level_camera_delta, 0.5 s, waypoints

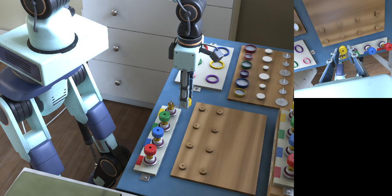R 113 767 974, 1 100 0, -30 0 -95, 31. Base. Camera 873, 0 62 78, 100 0 0

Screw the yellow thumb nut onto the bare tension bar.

R461508535501500501488 B500500500
